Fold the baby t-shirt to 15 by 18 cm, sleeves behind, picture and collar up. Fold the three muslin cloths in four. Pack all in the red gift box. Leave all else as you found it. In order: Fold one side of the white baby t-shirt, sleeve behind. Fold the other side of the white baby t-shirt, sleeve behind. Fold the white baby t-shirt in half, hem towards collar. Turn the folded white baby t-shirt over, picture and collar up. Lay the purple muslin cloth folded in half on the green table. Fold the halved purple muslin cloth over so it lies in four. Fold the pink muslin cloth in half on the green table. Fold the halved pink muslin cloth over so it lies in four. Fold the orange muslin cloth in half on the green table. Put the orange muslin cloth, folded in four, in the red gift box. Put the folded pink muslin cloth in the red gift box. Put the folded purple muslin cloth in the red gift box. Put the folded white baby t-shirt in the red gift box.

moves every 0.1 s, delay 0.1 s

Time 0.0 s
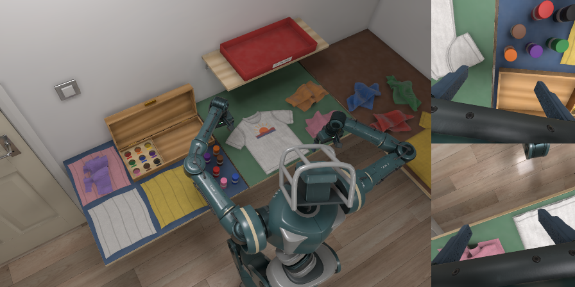C557 R636862483500600500407500462110e702819447 L508851492501600501408501461110e484807422

hold
B500499501
B500496503
B501491507
B502486511
B502482514
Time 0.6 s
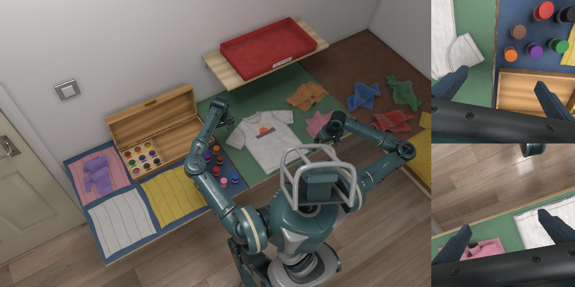C557 R637862484501600500408500461110e703819449 L509851492501600501408501461110e485807421

B502478517
B503475520
B503472523
B504469525
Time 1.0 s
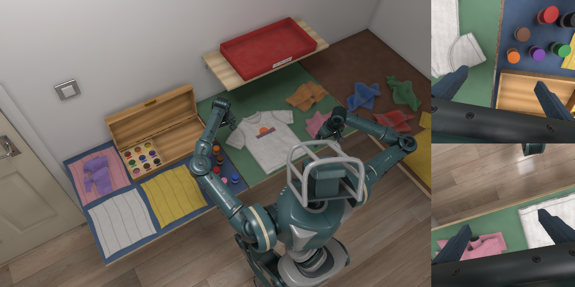C557 R639862491501600500410500457110e707819459 L511851492501600501410501456110e490807421

B504466527
B504464528
B504463529
B505462530
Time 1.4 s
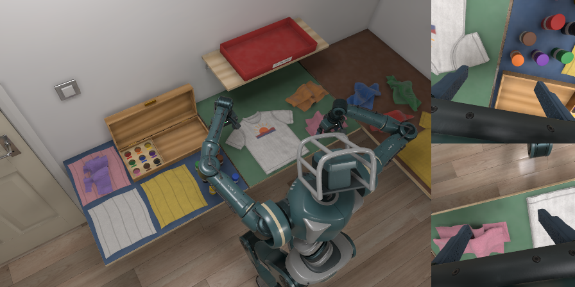C557 R642862502501600500414500450110e712819476 L514851493501600501414501449110e499807420

B505462531
B505462531
B504463529
B504464528
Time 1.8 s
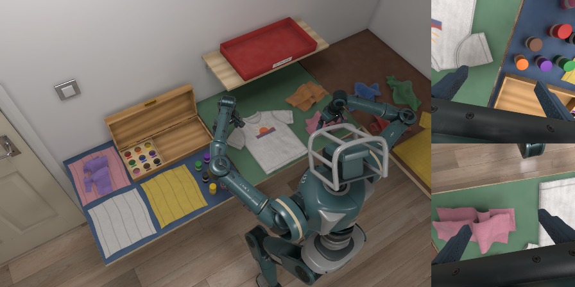C557 R644862515501600500419500442110e716819495 L517851494500600501419501441110e509807420

B504466527
B504468526
B504471523
B503474521
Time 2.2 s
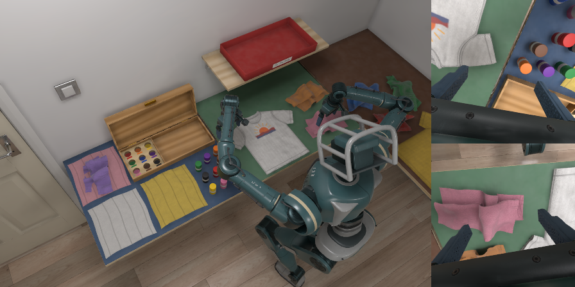C557 R645862526501600500424500435110e719819512 L520851495500600501424501435110e519807421

B502478518
B502482515
B502486511
B501490508
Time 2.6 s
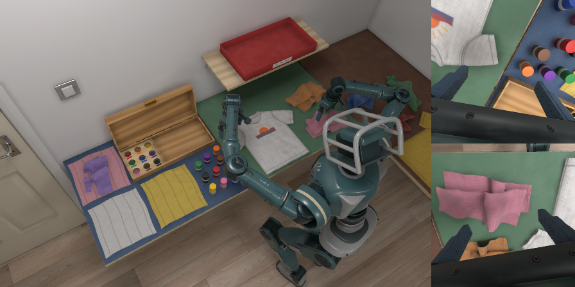C557 R645862534501600500427500431110e719819524 L522851496500600501428501431110e525807422

B500494504
hold
hold
hold
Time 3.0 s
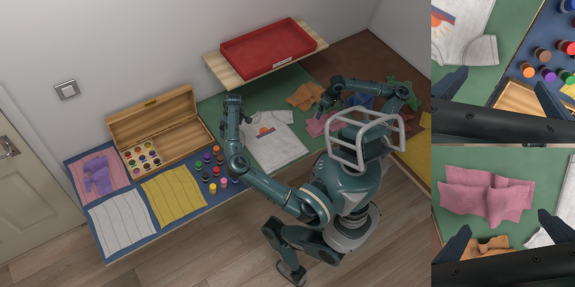C557 R645862536501600500428500430110e720819528 L523851497500600501429501430110e527807422

R491501502502501501460 L510502497500501500460
R481503505503501503460 L521503495500502500460
R471504507505502504460 L532506492500502500460
R466505509506503504460 L540508491500502500460
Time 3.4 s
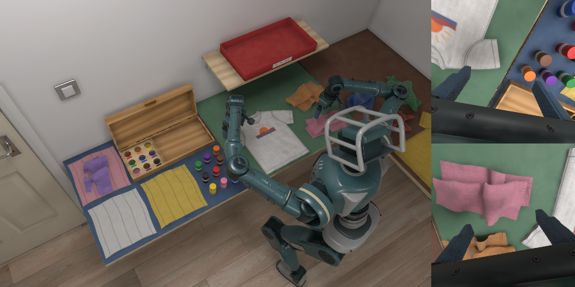C557 R641863537499600502428501431099e717818529 L527852496500600501428501431098e526807421

R463506509507503505466 L543509491499503500466
R463507509507502505500 L544509491499503500500e500501500
R464507509506503504500 L544510492500504499500e501500502
R465506508505503504500 L542511494500503499500
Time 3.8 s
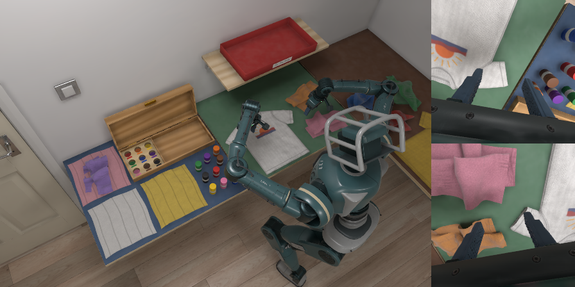C557 R626865541493599512425503434063e706818536 L545855491499600500425500434062e525808420

R465507507504503504500 L542512495499503500500
R466508508504503504500 L542512496500503500500
R467508507503503503500e472499506 L542512496500504500500
R468508506503503503500 L541512497500503499500
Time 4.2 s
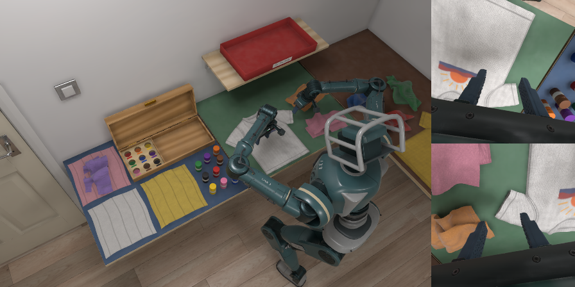C557 R611868545489598519422503438056e693820540 L563860489500600500422500437055e527810423

R469507507503503503500 L541514498500503499500
R469509507502503502500 L542515499500503500500
R469509506501503502500 L542516500500504500500
R470510505501502503500 L541516501500504500500e518504523
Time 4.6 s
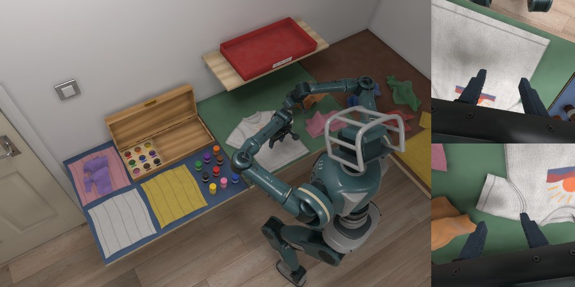C557 R598872548487596523419503442056e681820542 L581866488500600500419500441055e532812431

R471510505502503503500 L540517501500503500500e520504523
R472511505502503502500 L541518502500503500500
R472512504501503501500 L541519503500503499500
R473511504500503502500 L539518504500503499500
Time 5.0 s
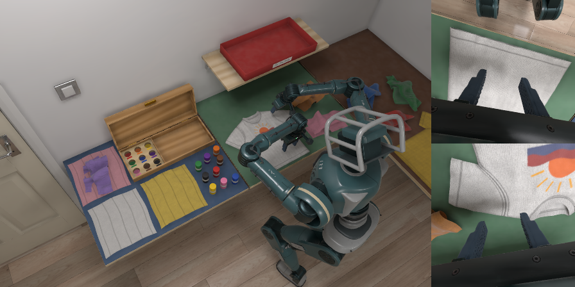C557 R585876550485595526416501445056e669822542 L599874488499600500416499445055e541815441

R479508503500502502500 L531515503500503500500
R486506502500501501500 L521511503
R493503501 L511506502
hold
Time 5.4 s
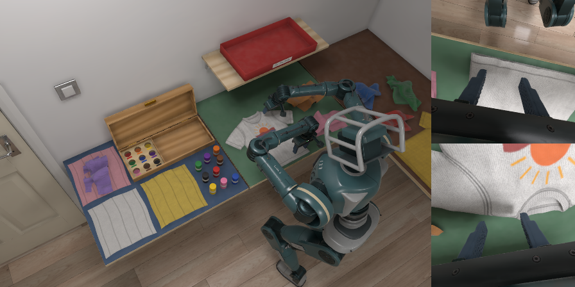C557 R576880552484595526414500448056e661825541 L612880489499600500414499448055e550818449

hold
hold
R500502500 L500502500
R500504500 L500504500
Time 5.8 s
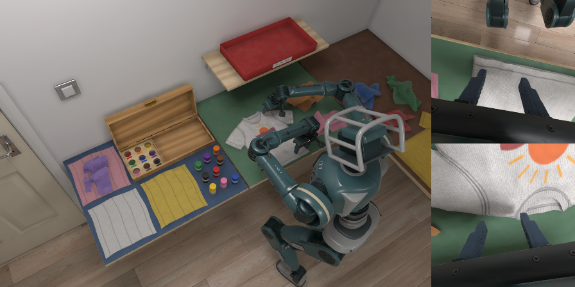C557 R575881552484595526415500448056e660825541 L613881489500600500414500448055e550819449

R500507500 L500507499
R500508500 L500508499
R500509500 L500509499
R500509500 L500509500
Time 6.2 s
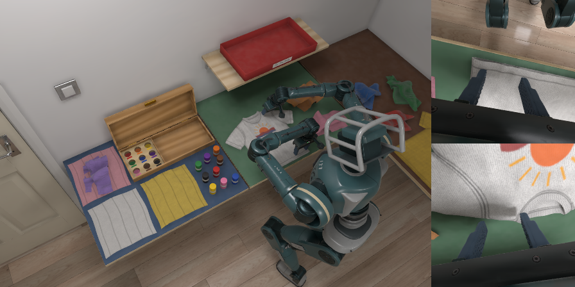C557 R575884552484595526414500448056e660826541 L613884489500600500414500448055e550820449

R500509500e499499500 L500510500
R500508500e500499500 L500510500
R500507501 L501509499
R500508500 L501508499
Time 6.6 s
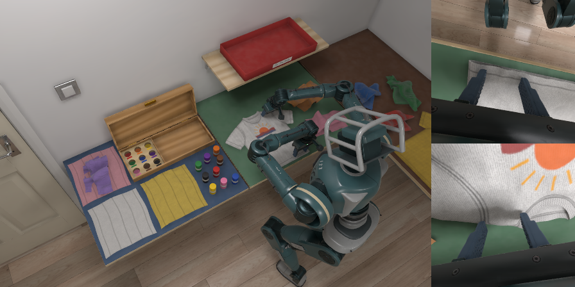C557 R575887552484595526415500448056e660827541 L613888489500600500414500448055e551823449

R500507500 L500507500
R500504500 L500505500
R500502500500501500500
hold
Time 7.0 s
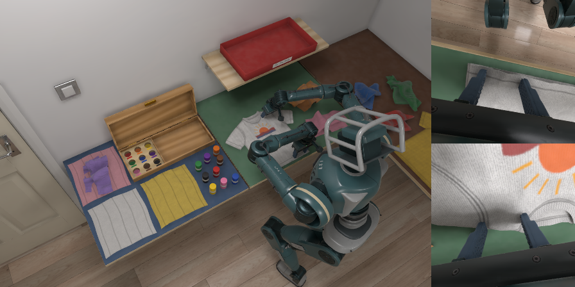C557 R575890552484595526414500448056e660828540 L613891489500600500414500448054e551824449

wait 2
R500501500 L500502500
R500502500
R500503500 L500503500
R500503500 L500504500
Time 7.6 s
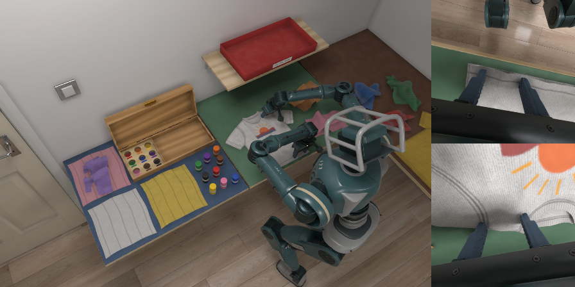C557 R575890552484595526414500449056e659828540 L613891489500600500414500448054e551824449

R500502500500500500497
R500502500500500500509
hold
hold
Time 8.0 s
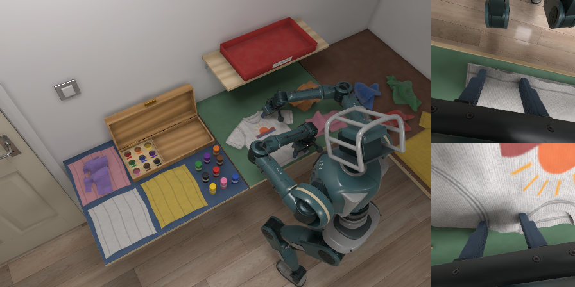C557 R575890552484595527414500449054e659829540 L613891489500600500414500448054e551824449

hold
hold
R500502501500500500490 L500504500500500500490
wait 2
R500502500499500500497 L499504500500500500497
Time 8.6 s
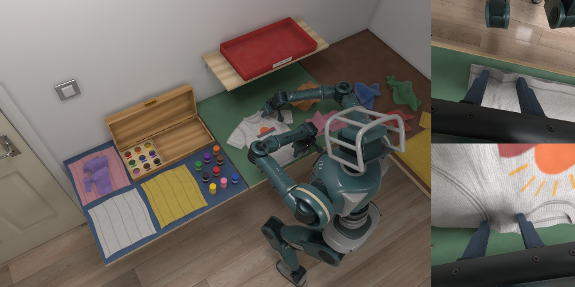C557 R575890552484595527414500449045e659829540 L613891489500600501414501448045e551824449

hold
hold
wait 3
R501502500500500500503 L499504500499500501503
R501502500500500500490 L499504500499500501490
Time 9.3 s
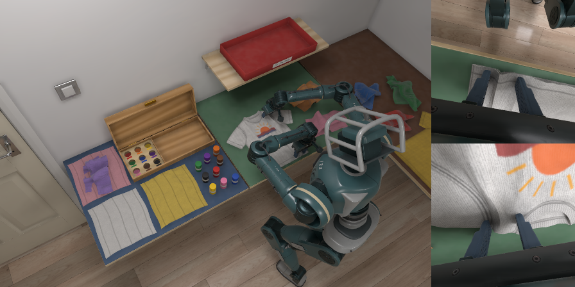C557 R575890552484595526414500449042e659829540 L613891489500600501414501449042e551824449

L499504499500500500500
hold
hold
L500504500
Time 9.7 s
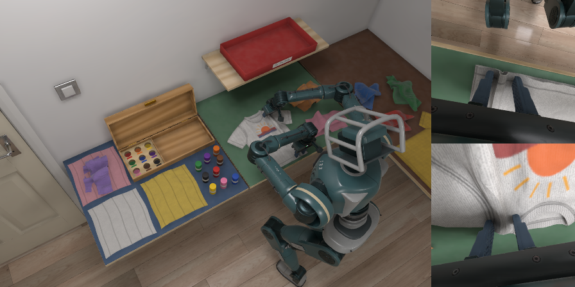C557 R575890552484595526414500449032e660829540 L613891489500600501414501449032e550824449

hold
hold
R500502501500500499490 L500504500500500500490
R500502501500500499490 L500504500500500500490
L499504500499500500490
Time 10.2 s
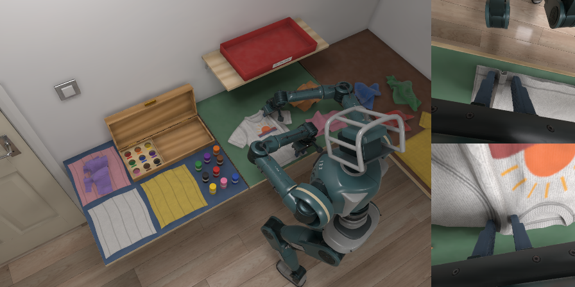C557 R575890552484595527414500449022e659829540 L613891489500600501414501449024e551824449

R500502500500500500497
hold
hold
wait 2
R501502501500500500490 L499504500500500501491
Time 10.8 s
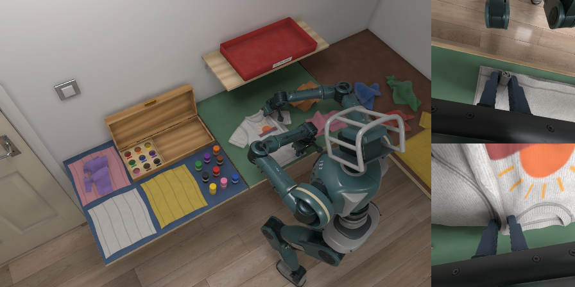C557 R575890552484595527414500449019e659829540 L613891489500600500414500449018e551825449

R501502501500500500490 L499504500500500501491
R500502501500500500495 L500504499500500500493
L500504499500500500495
hold
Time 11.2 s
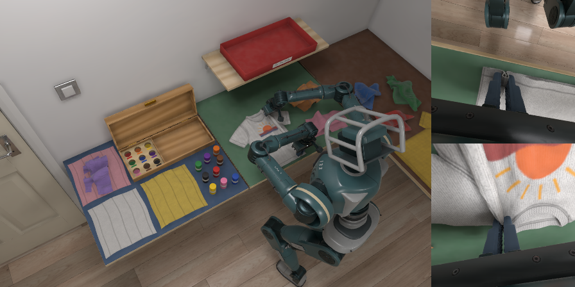C557 R575890552484595527414500449005e660829540 L613891489500600500414500449009e551824449

hold
hold
hold
L499504500500500500490
hold
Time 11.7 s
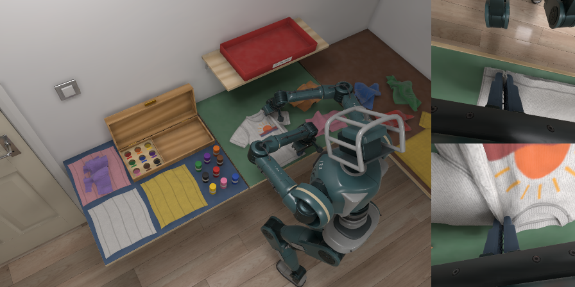C557 R575890552484595527414500449004e659829540 L613891489500600501414500449004e551824449

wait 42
R501495500501500500500 L500497500
R502487500503500501500 L501489500500500499500e498491499
R502477501505500502500 L502478500501500498500
R503471501506500502500 L503472501501500498500
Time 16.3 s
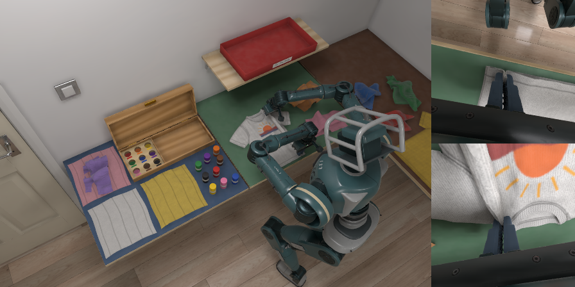C557 R576888552484594528414501449004e660827541 L613889489501600501414501449004e550823449

R504470501506500502500 L505470502501500497500
R505470502506500502500 L506470502502501497500
R506470502506500501500 L506470502502501497500
R506470503505500501500 L506470502502500497500
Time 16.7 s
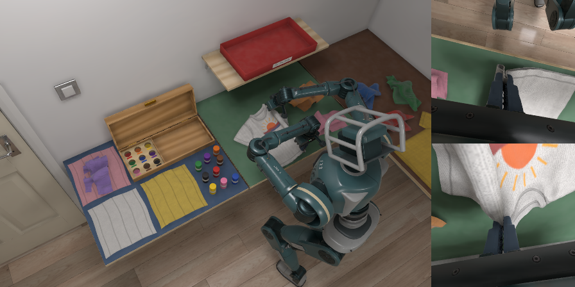C557 R577875552481591537414502449004e663822541 L615876489505600503414506449004e549817448

R507471503505500501500 L507471503502499497500
R508471504506499501500e511486501 L508472504502500497500
R510471504506499501500e511485501 L510472504502500496500e503487500
R511472505505500501500e511486500 L511471505502500496500
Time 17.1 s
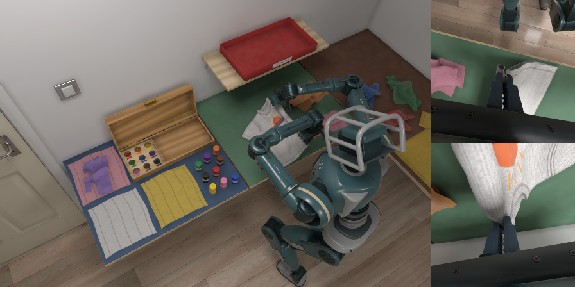C557 R580862554479587544414505449004e667817542 L618863490509599506415511449004e550813448

R511472505505500501500 L512471505502500496500
R512473506504500501500 L513472506502500496500
R512473506504500501500 L513472506503500496500
R513472507504500500500 L513473506503500496500
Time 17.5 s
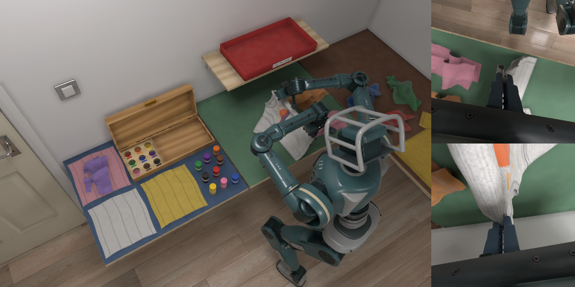C557 R585850556477584550415508449004e672812542 L623851492515598509416517449004e552807449

R513472507503500499500 L513473507503500496500
R512473507502500499500 L513473507502500496500
R512473507502500498500 L513473507503500495500
R513473507 L513473507503500495500
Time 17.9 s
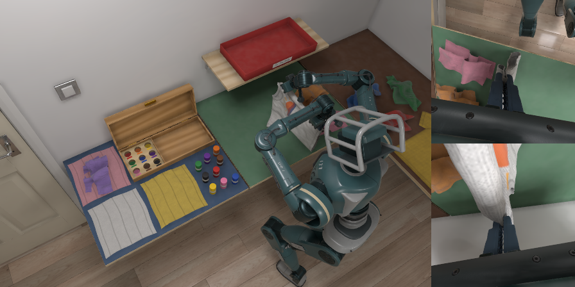C557 R591838558478582553415510449004e677808541 L629839495520597512417524450004e556803450

R513473508502500498500 L513473508503500495500
R513474508502500497500e507487497 L514474508503500496500
R513474509 L514474508503500496500
R514474508501501498500 L513475508503500496500
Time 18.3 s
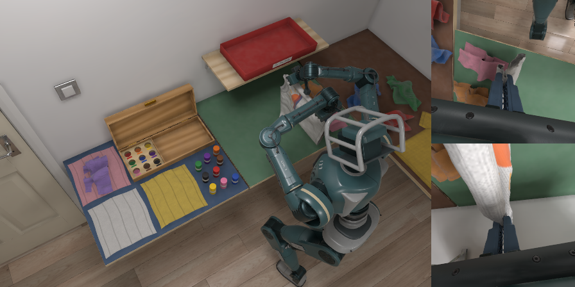C557 R597827561480581555415514449004e680804540 L635827498527595516419531451004e560799451

R512480507501501498500 L511480507502500496500
R508486505501500498500 L508486504502500497500
L504493502e502494499
R501498501
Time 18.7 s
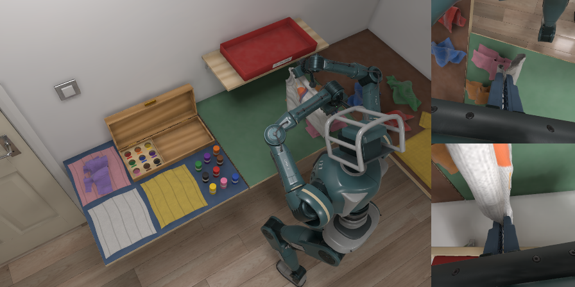C557 R602818564483581556415517449004e682800539 L639819501532593519420537452004e564796452

hold
hold
hold
hold
